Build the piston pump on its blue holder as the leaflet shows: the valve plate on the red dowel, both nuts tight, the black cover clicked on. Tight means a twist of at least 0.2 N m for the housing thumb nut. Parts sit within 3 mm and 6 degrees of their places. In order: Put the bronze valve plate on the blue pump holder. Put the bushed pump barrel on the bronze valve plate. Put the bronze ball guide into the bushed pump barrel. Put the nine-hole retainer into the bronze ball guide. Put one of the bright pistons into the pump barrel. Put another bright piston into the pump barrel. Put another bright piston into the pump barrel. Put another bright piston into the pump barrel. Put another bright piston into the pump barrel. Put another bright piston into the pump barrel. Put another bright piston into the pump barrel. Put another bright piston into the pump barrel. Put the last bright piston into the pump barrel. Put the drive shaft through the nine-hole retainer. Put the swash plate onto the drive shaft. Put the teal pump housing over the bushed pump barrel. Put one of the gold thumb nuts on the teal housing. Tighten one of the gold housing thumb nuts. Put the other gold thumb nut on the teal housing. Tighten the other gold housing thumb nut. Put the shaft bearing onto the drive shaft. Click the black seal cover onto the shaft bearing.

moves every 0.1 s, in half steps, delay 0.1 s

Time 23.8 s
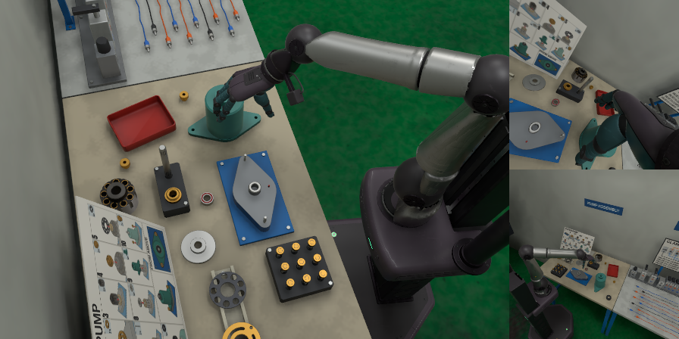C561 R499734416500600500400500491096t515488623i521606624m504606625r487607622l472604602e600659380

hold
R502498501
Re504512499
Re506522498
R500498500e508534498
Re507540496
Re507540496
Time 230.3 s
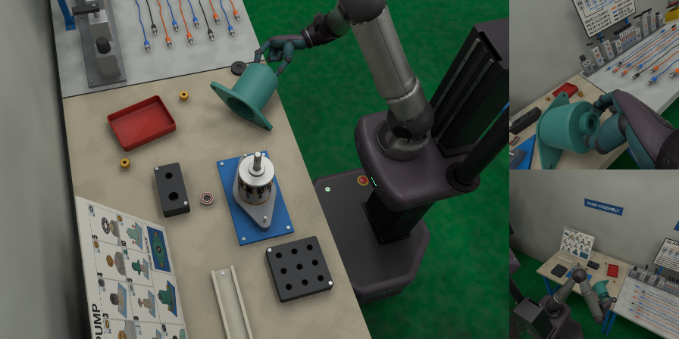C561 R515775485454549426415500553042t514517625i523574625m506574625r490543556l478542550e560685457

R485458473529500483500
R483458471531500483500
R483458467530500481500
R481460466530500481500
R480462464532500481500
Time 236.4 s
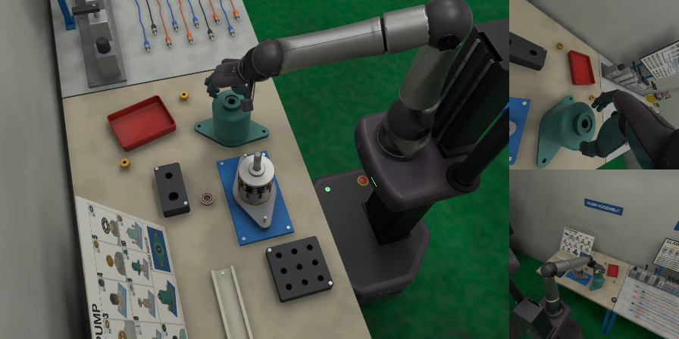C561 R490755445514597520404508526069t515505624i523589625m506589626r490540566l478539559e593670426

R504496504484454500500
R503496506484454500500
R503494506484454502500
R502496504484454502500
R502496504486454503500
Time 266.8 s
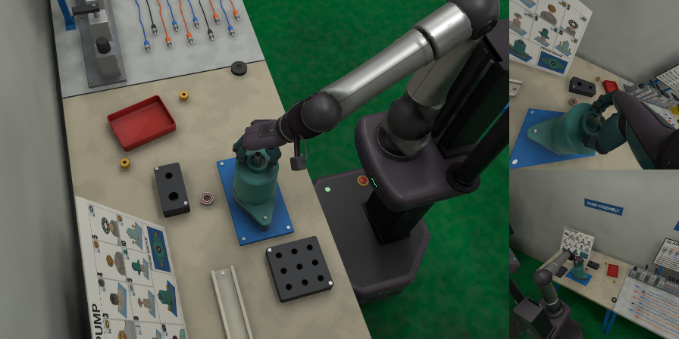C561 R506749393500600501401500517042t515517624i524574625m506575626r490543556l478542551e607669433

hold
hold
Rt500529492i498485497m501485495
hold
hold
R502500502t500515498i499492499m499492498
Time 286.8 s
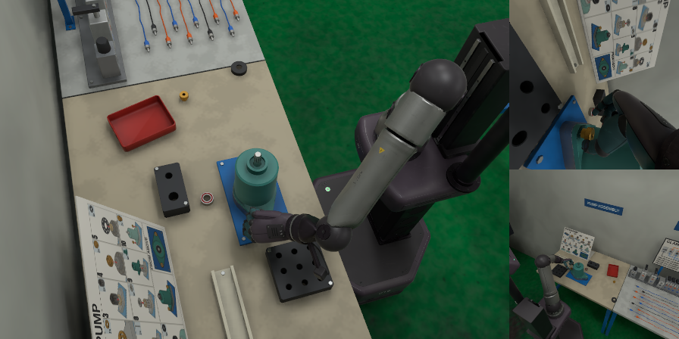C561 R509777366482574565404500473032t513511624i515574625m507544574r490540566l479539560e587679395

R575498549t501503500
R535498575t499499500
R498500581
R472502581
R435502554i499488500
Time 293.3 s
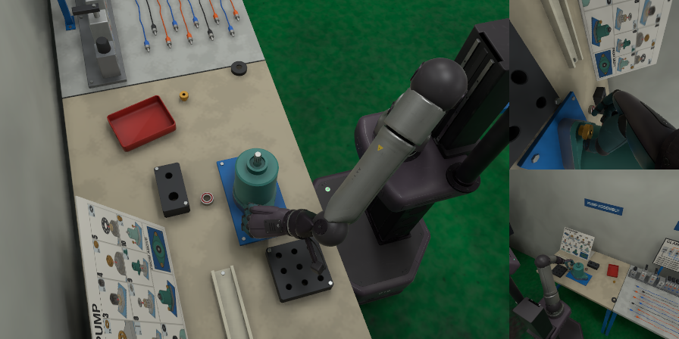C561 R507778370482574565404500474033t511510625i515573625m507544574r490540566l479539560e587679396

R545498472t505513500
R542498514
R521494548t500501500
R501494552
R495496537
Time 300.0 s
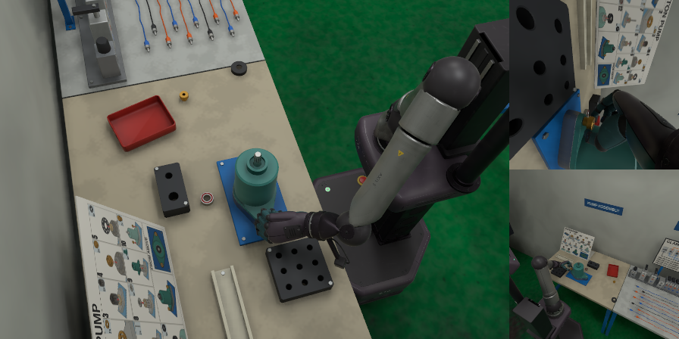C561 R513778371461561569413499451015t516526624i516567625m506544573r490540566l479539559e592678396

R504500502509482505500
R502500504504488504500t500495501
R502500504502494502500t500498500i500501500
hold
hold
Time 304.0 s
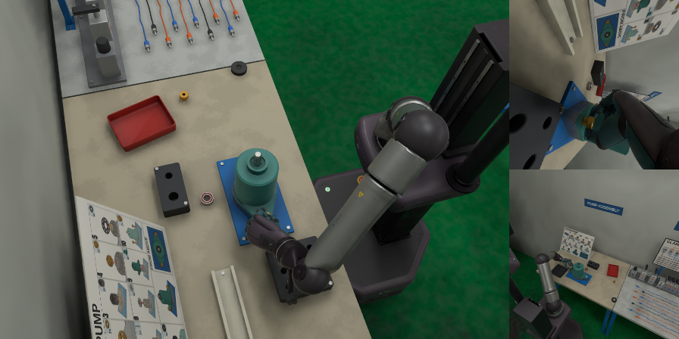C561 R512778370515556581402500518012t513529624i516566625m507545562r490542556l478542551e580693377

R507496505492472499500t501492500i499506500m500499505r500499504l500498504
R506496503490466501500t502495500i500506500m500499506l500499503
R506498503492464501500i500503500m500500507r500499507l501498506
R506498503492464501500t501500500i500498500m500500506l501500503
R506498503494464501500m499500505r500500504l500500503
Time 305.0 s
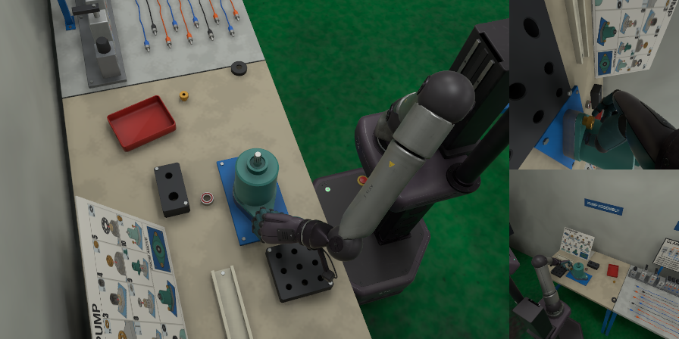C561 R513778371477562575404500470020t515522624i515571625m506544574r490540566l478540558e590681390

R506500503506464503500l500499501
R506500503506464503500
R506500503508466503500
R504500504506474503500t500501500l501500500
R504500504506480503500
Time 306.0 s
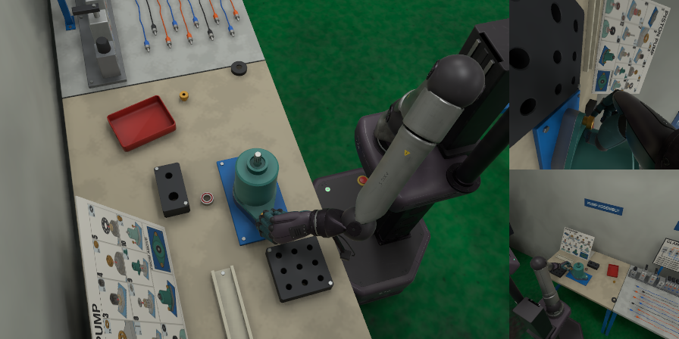C561 R513778371452556567419500442015t515526624i515568625m506543574r490540566l479539559e594677397

R500500502496514498500i500495500
R498498502492522497500t500504500i500501500
R498498502492530497500t501507499i501491498
R496498500492534497500t503522493i504476491m500500497r500500498l500500498
R496498500494536497500t505534484i507463482r500500497
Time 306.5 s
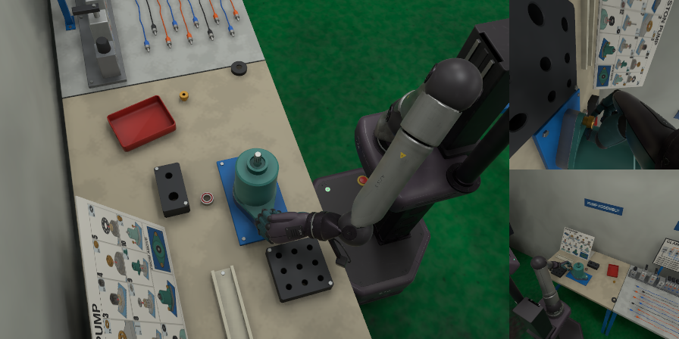C561 R513778371461559571412499453010t515530624i515566626m506544574r490540566l479539559e593678395

R496498500494536497500t505538481i507461479m500500497l501500497
R498498500496538496500t506538481m500500497r500500497
R498498500498538498500i507462480m500500497r500500497l501501498
R498500500500538498500m500500497r500500497l500500498
R498500502502538498500t507539480m500500497r500500497l500500498e471524469
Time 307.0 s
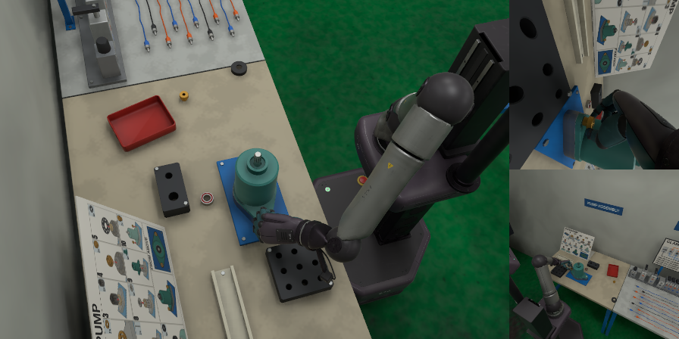C561 R512778371482562576403499477009t513530624i516564625m506544569r490540561l479540555e590681390

R498500502504538498500
R498500504506540497500t509539480i506463481m500500497r500501497l500501498
R498500504508540499500
R499500506510538499500
R499500508510536499500m500501498r499501499l500501499
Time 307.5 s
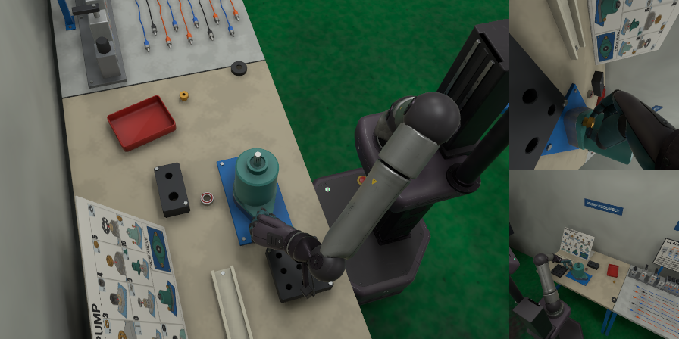C561 R512778370502560580400500503008t513531624i517564625m506544565r491541557l479540552e584687383

R499500510508530499500
R501500510508522499500
R501502514506514499500t506536482i506463481r500501499l500501499
hold
hold
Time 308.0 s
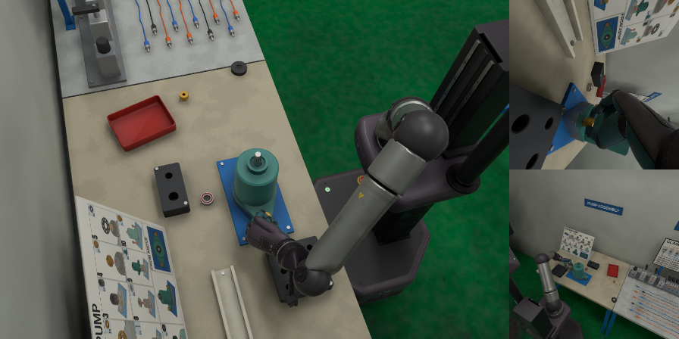C561 R512778369515557581402500518007t515533623i517563625m506545563r490542556l478542551e580692377

hold
R504498516t505528488i505471487
Rt502510497i501490497
R506498516500496500500t500499500i501501500
R507496515496490500500t500497499i501503500
R507498513494480501500t500496499i500504500
R505498508490472501500t499492500i499506500m500499505r500500503l501498502
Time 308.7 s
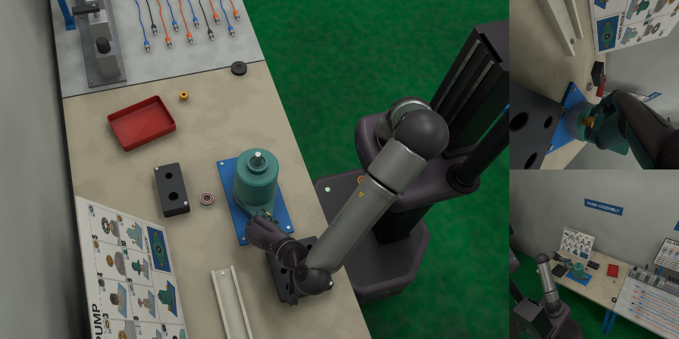C561 R512778370514557581401500517011t516530624i516567625m506545563r490542556l478542551e580692378

R506498503490466501500t499493501i499507500m500498507r500499504l500499503
R506496501492464501500t499496501i499503500m500499508r500498507l501498506
R506496503494462501500t500499501i500498501m500500506r500500504l500499503
R506498503496462500500m500501504r500500504
R506498503496462500500i500498500r500500502l500500502
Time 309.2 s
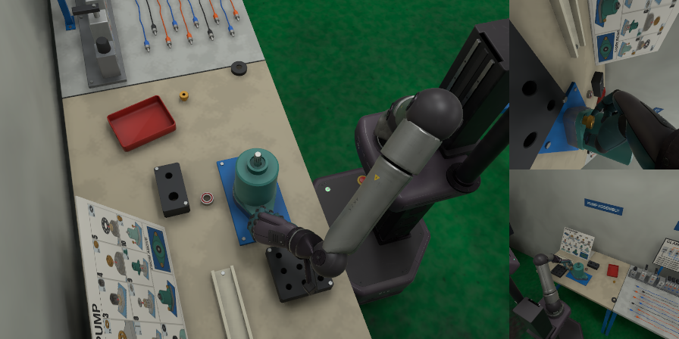C561 R513778371496561579400500494021t515522624i515573625m506543572r490541562l479540556e586685385

R506500503498462502500r500500502
R506500503500462502500m500500501r500500502
R506500503502462502500r500499501l500500502
R506498503504464502500r500499501
R507498505504464504500
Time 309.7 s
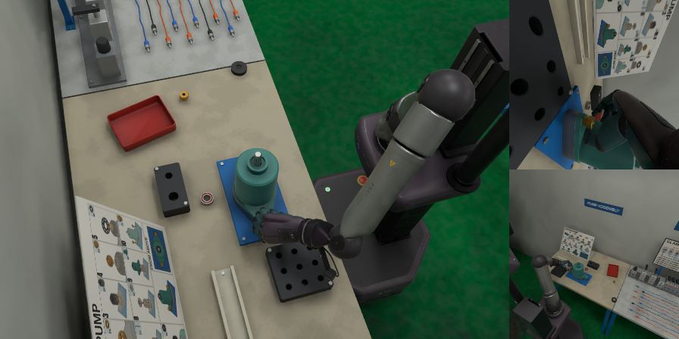C561 R513778371474562575405500468020t515522624i515571625m506544574r490541565l478540558e590680391

R507500505506464503500
R506500503509466505500
R504500504506474503500
R502500504506482503500
R502500504502490502500
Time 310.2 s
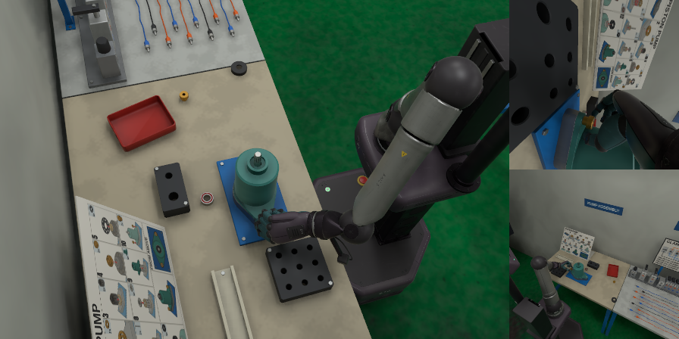C561 R513778371455557569416500446020t515522624i515571625m506544574r490540566l478540559e593677396

Rt500505500i500496500
R500498502500498500500
R500500502t500505500
R500500502498506498500t500505500i500496500
R500500502496512498500t500504500i500496500
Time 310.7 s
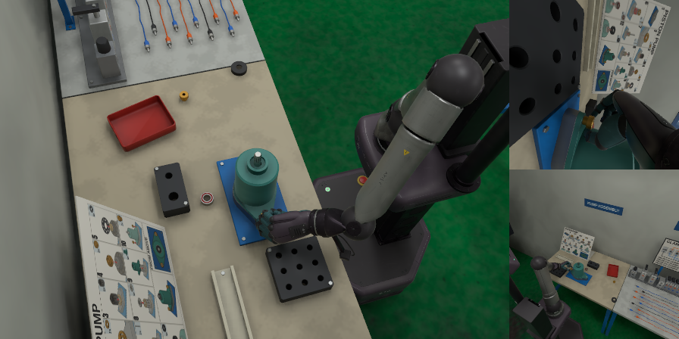C561 R513778371452556567419500442014t515527624i516568625m506544574r490540566l478540559e594677397

R498498500494522497500t500504500i500501500
R498498502492530497500t502514496i502486496m500500499r500500499l501500499
R496498500492534497500t503528489i504471489m500500497r500500497l501500497
R496498500492536497500t506539480i507462480
R496498500494536497500i508463481m500500497r500500497l501500497
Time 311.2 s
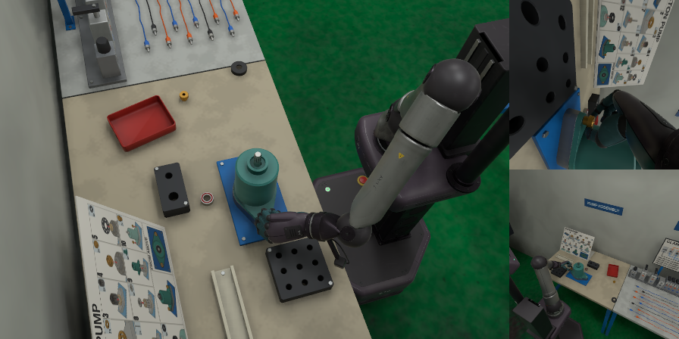C561 R513778371463560571411499455009t514531624i515565625m506544573r490540565l479540558e592678394

R498498500496538496500t507540480i508463481m500500497r500500497
R500498500498538498500i507464482m500500497r500500497l500500498
R500498500500538498500t508541479m500500497r500500497l500500498
R498498500502538498500
R498498502504540498500m500500497r500501497l500501498
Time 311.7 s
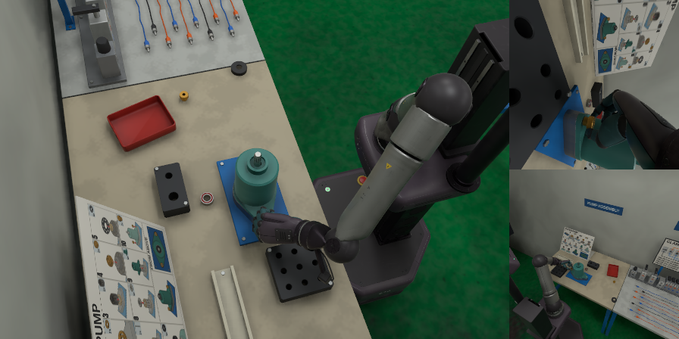C561 R512778371483562576402500479009t513530624i516564624m507544568r490540560l479540554e589682389

R498498498506538499500
R498498496508538499500t508539480m500500497l500501498
R498500496508536499500r499501499
R500498496508534499500
R499498492508526499500m500501499r500501499l500501499
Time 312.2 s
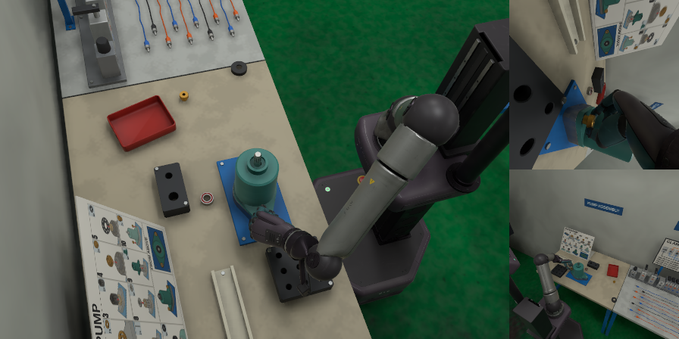C561 R512778372505559580400500506006t513533624i516563624m507544564r490541557l478541552e583688381

R499498492506520499500
hold
Rt508535481r499502499
hold
hold
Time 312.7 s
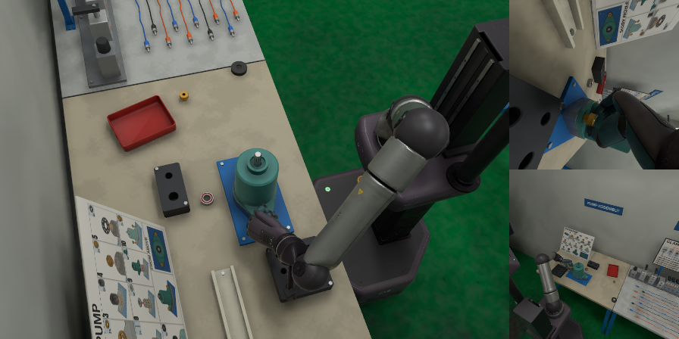C561 R513778373517556581402500521003t514535623i516562624m507545563r490542556l478542551e580692377

R497496486t504519493i503481493r500499500
R497494486t500499500i500499500
R499494486496492500500t500498500i500502500
R501494488494484501500t500497500i500503500
R503494492492476501500t501492500i500506500m500500502r500500502l500499501
R504496500490470501500t502491500i500506500m500500506r500499504l501497503
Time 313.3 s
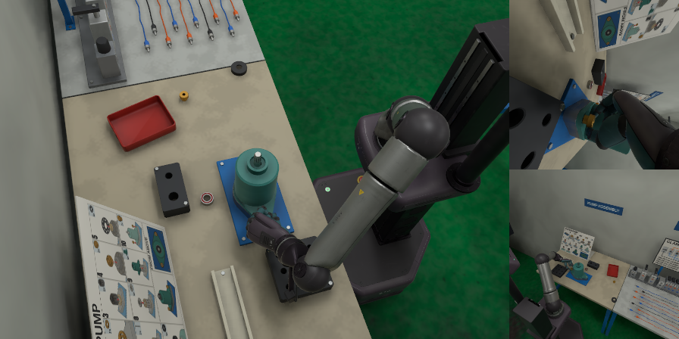C561 R513778371515557581402501517011t513530624i515567625m507545563r490542556l478542551e581692378

R504496504490466501500i501506500r500497505l500499504
R507496505492464501500t501497501i500501500m499500506r500499506l500499503
R506498503494462501500i500498500m499499505l500501504
R508498503494462501500m500499505r500501503l501499504
R506498503496462502500t500501500m500500502r500500502l501499504
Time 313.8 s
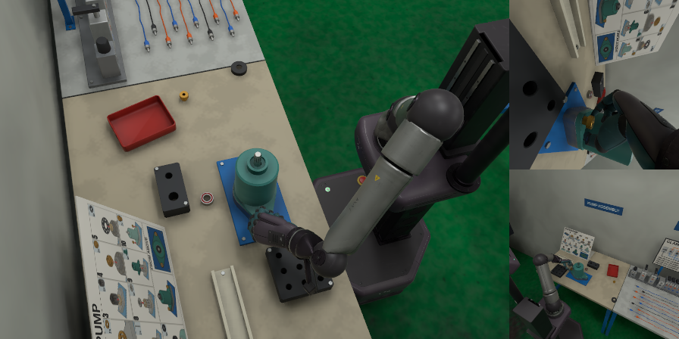C561 R513778371496561579400501494022t515522624i515572625m506544571r490540563l478540556e586685384

R506498503498462502500m500500502r500500502
R506498503500462502500m500500501
R506500503502464502500r500500501
R506500503504464502500
R506500503506464503500
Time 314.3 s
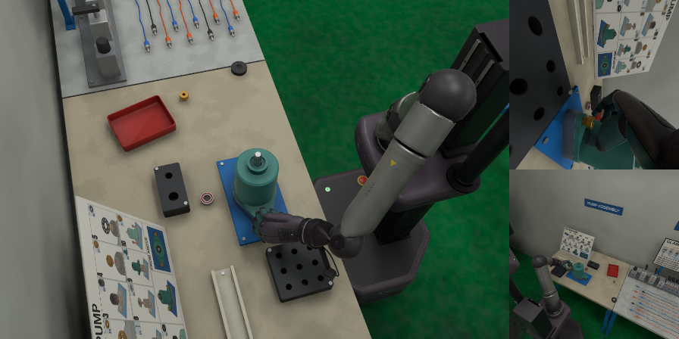C561 R513778371474562574405500468020t515523624i515571625m506543574r490540566l479539559e591680391

R506500503506464503500
R506500503506466503500
R504500504506472503500
R504500504506480503500
hold
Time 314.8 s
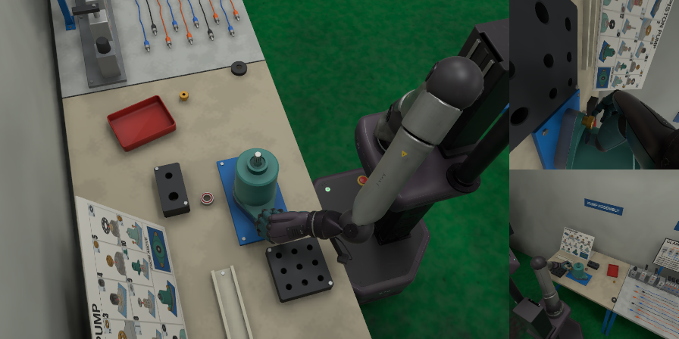C561 R513778371455557569416500446020t515523624i515571625m506543574r490540566l479539560e594677396

Rt500505500i500495500
hold
R500500502t500505500i500495500
R500500502498506498500t500504500i500495500
R500500502496512498500t500504500i499500500
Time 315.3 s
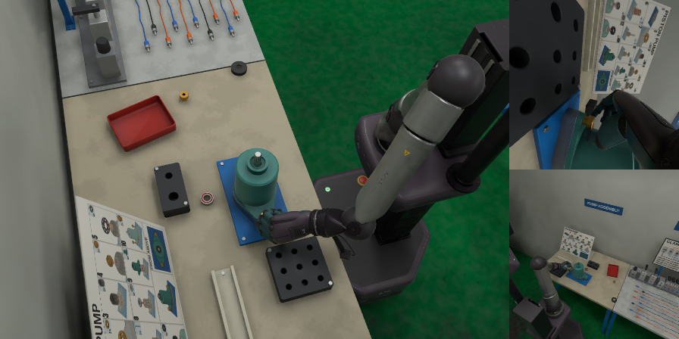C561 R513778371452556568419500442013t515528624i515568626m506543574r490540566l479539560e594677396

R498498500492522497500t500500499i500498500
R498498502492530497500t502514496i503483495m500500499r500500499l500500499
R496498500492534497500t504529488i506469487m500500497r500500497l501500497
R498498500494536497500t504534485i506465483
R498498500494536497500t505537483i507464482m500500497r500500497l501501497
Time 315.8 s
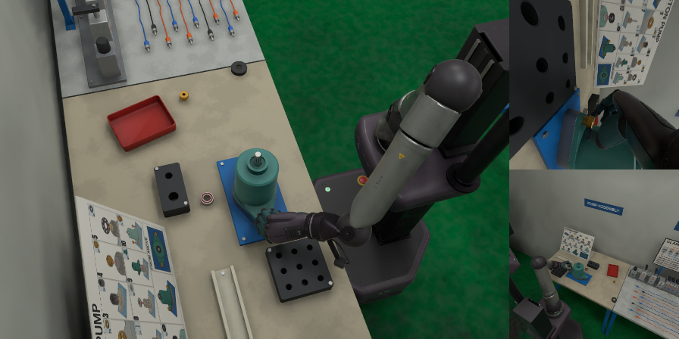C561 R513778371463560571411499455009t514530624i515565625m506543573r490540565l479539558e593678394

R498498500496538496500t507538481i508463481m500500497r500500497l501500497
R498498500498538498500t507539481m500500497l500500498
R498498500500538498500m500500497r500500497l500500498
R498498502502540498500
R498498502504540498500m500500497r500501497l500501498
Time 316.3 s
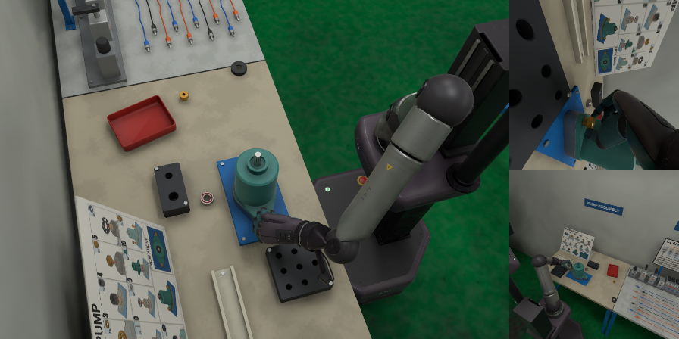C561 R512778371483562576402500479009t512530624i515564625m507544568r490540560l479539554e589682388

R498498504506540499500
R498498504508538499500t510540480i507464482m500500497r500501498l500501498
R499500506510538499500
R499500510510536499500
R499502510510530499500t508539480m500501498r499501499l500501499
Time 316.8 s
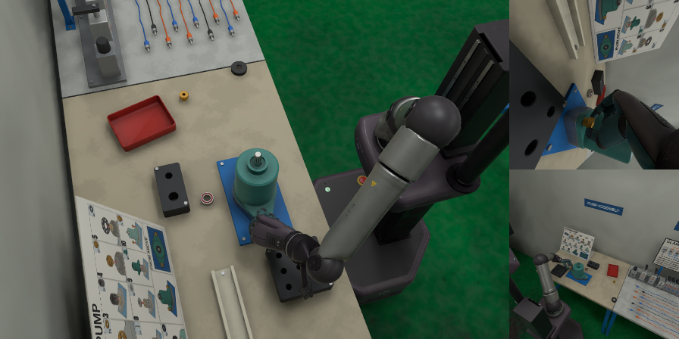C561 R512778370504560580400500505008t513531624i516564625m507544564r490541557l478541552e584688381

R501500510508522499500
R503500512506514499500
hold
R504500516502506500500t506536481r500501500
hold
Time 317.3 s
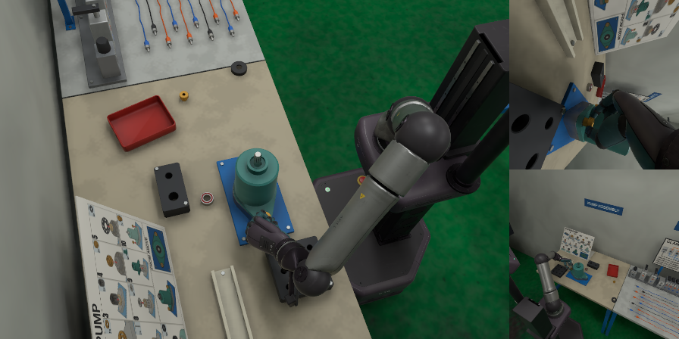C561 R512778369515556581402500518007t516533623i516564625m507545562r490542556l478542551e581693376

hold
Rt504527489i504471488
R504498516t501510497i501490497
Rt500499500i500501500
Rt500497500i500503500
Rt500495500i500504500
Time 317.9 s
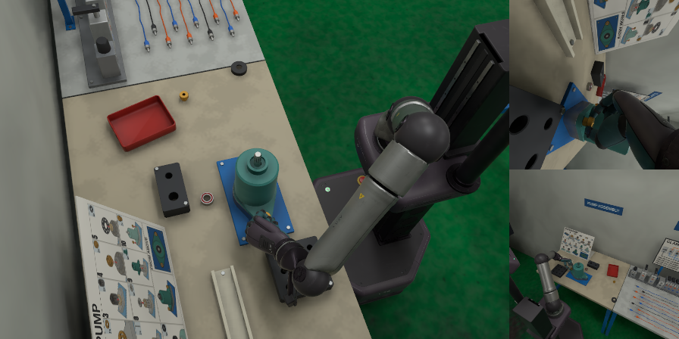C561 R512778369516556581402500519009t516531624i517566625m507545562r490543556l478542551e581693376

Rt498490500i499506500m500499505r500498503l500499504
Ri498507500m500499506r500497504l500499503
Rt499495501i499503500m500500506r500498506l501498505
Ri500499500m500500506l500500503
R502496502i500498500m500500506l500501503
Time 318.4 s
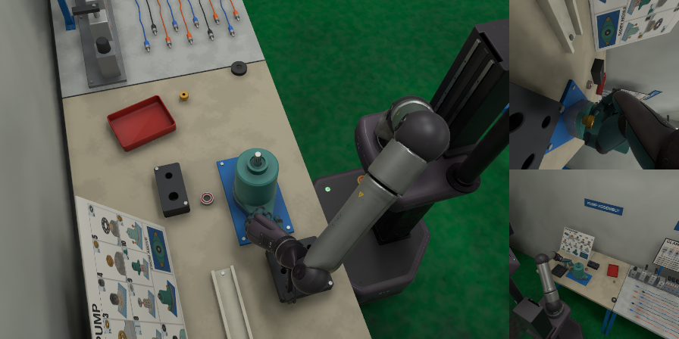C561 R512778371517556581402500520023t515521624i515574625m507544568r490540560l478540554e581693377

R502482502t500501500r500500502l500500502
R502464502r500500502
R500428504496500500500r500500502
R497398506490500501500r500500502l501500501
R493374511484500504500
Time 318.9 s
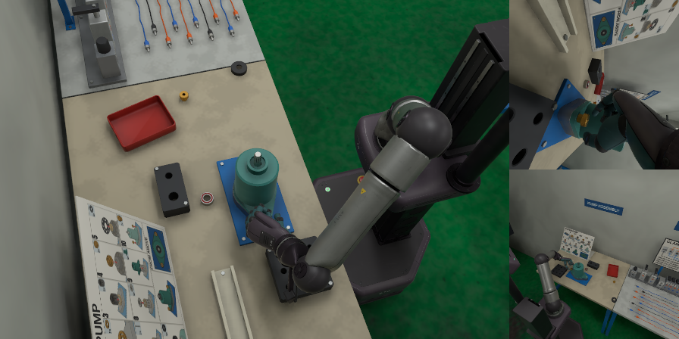C561 R513773371516556581402500520022t515522624i515572625m507544574r490540564l478540558e582691378

R488364517478500504500
R478360524474500504500l500499501
R469364533472498505500
R456372546470498505500
R443384560468498505500
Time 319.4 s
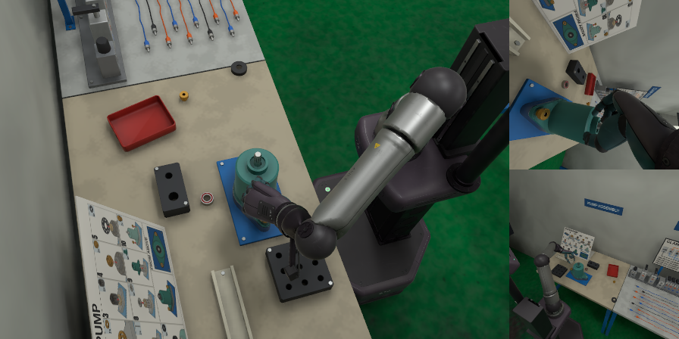C561 R509747373515568572402501519022t515522624i515572625m507544574r490540566l478539559e587679394

R429408577468500505500
R420432590466500505500
R415462603466500505500
R414486609464498505500
R419510614465498507500
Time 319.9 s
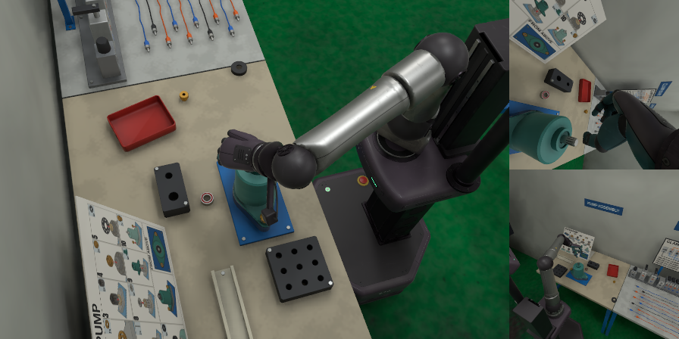C561 R494730388512583554402502519022t515522624i515572625m507544574r490540566l478539559e588674408

R423528616465498507500
R429542617465498507500
R433550619465498507500
R437558619465498507500
R441562616465500507500
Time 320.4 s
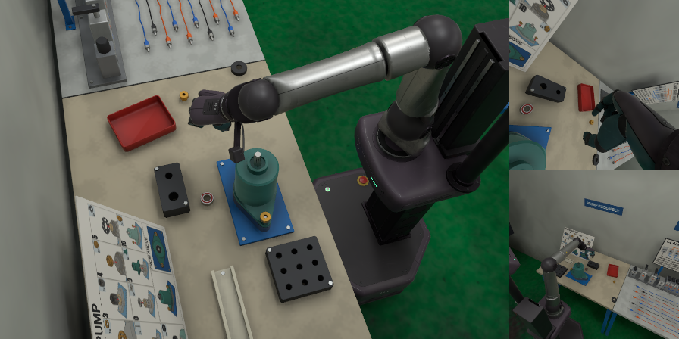C561 R478735410508594532401503517022t515522624i515572625m507544574r490540566l478539559e586672417

R447568616465500509500
R451572615465500509500
R455576617465498509500
R457580617465498507500
R461582616467498507500
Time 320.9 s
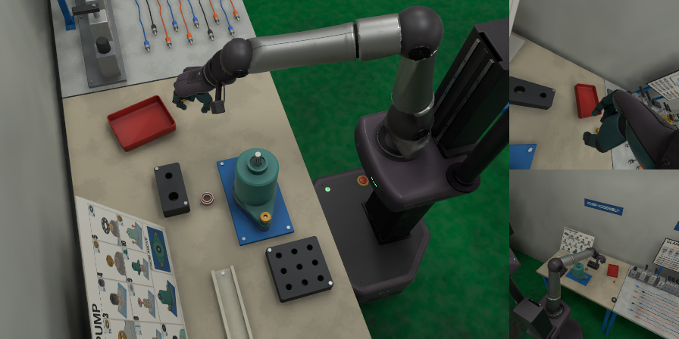C561 R467749433503600508401502516022t515522624i515572625m507544574r490540566l478539559e578673424

R465586616469500507500
R471586615469500507500
R475586613471500507500
R478584607473498507500
R481580598476498506500
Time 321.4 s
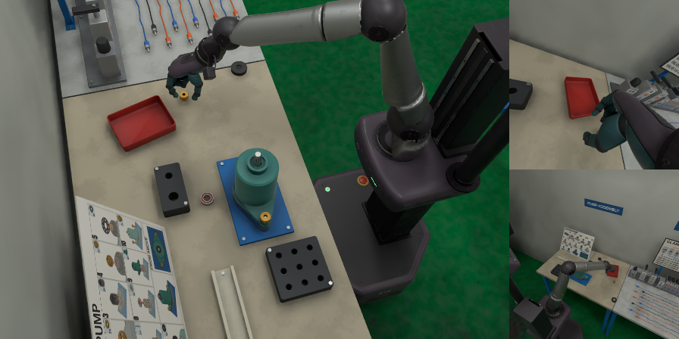C561 R459767455499599486401501515022t515522624i515572625m507544574r490540566l478539559e565679440

R488574586482500504500
R493564571
R497550549
R499536530498500502500
R499520514
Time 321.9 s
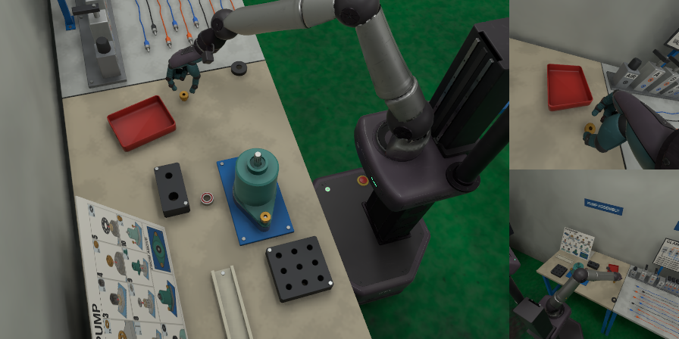C561 R456782472497597475401501514022t515522624i515572625m507544574r490540566l478539559e557688458

hold
hold
hold
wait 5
R504498498
hold
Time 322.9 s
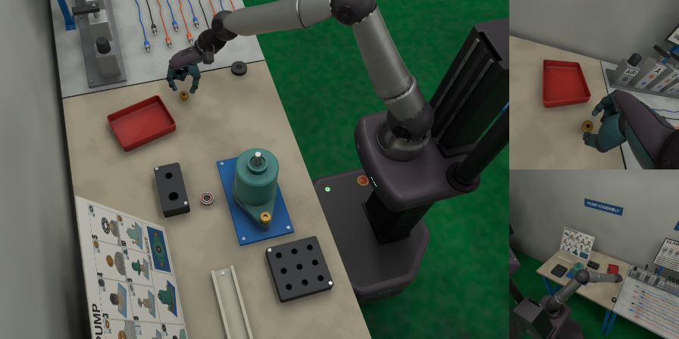C561 R456784474496597474401500514022t515522624i515572625m507544574r490540566l478539559e556689460

hold
hold
R502498498
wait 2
R502512500
R502524500
R502534500
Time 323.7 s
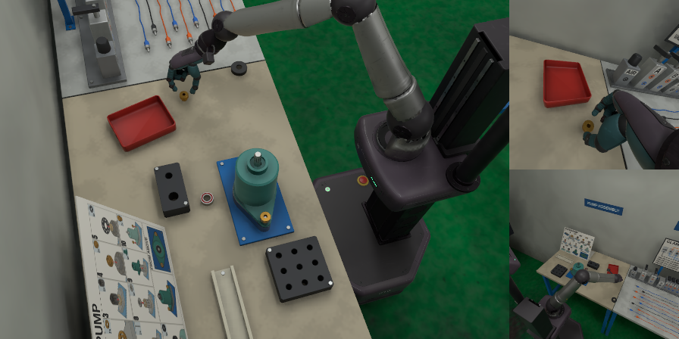C561 R456784473496597474401500514022t515522624i515572625m507544574r490540566l478539559e556689460

R500532500t500505500i500496500
R502522500
R502512500i500496500
Rt500504500i500496500
Rt500504500i500496500
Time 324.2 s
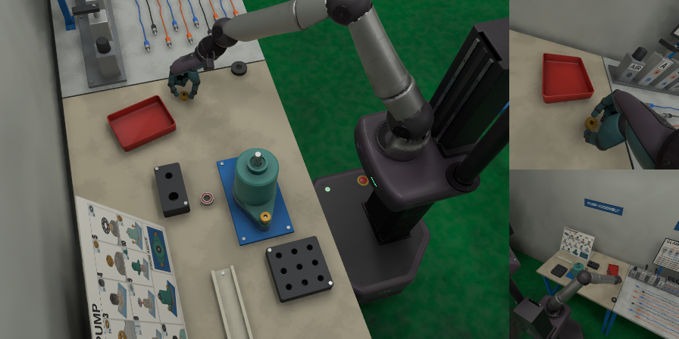C561 R456790474496597474401500514015t515526624i515569625m507544574r490540566l478539559e554691462

Rt500504500i500496500
Rt500501500i500498500
Rt500506498i501493498m500500499r500500499l501500499
Rt501512496i502488496m500500497r500500497l501500497
R502490498t501514496i502486496
R504474498m500500497r500500497l501500497
R511456487500498500500m500500497r500500497l501501498
